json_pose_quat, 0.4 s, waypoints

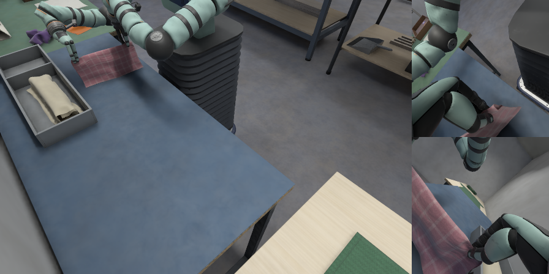R 543 -53 114, 3 40 -92, 8 91 40, 0, tips 13 27 106, 15 38 104, 3 38 105. L 335 -36 113, 3 35 -94, 8 93 35, 0, tips 13 -25 104, 17 -36 103, 4 -35 104. Base. Camera 737 949 679, -43 -50 -75, -76 65 0
{"right": {"position": [0.543, -0.053, 0.114], "rotation": [0.008, 0.043, 0.978, 0.204], "gripper": 0.000, "thumb": [0.013, 0.027, 0.106], "index": [0.015, 0.038, 0.104], "middle": [0.003, 0.038, 0.105]}, "left": {"position": [0.335, -0.036, 0.113], "rotation": [0.005, 0.044, 0.983, 0.178], "gripper": 0.000, "thumb": [0.013, -0.025, 0.104], "index": [0.017, -0.036, 0.103], "middle": [0.004, -0.035, 0.104]}, "base": [0.000, 0.000, 0.000]}

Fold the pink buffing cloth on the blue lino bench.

{"right": {"position": [0.537, -0.110, 0.063], "rotation": [0.008, 0.042, 0.979, 0.200], "thumb": [0.015, 0.047, 0.099], "index": [0.017, 0.030, 0.100], "middle": [0.004, 0.034, 0.103]}, "left": {"position": [0.330, -0.093, 0.061], "rotation": [0.006, 0.044, 0.984, 0.171], "thumb": [0.014, -0.037, 0.100], "index": [0.016, -0.029, 0.100], "middle": [0.004, -0.032, 0.102]}, "base": [0.000, 0.001, 0.000]}
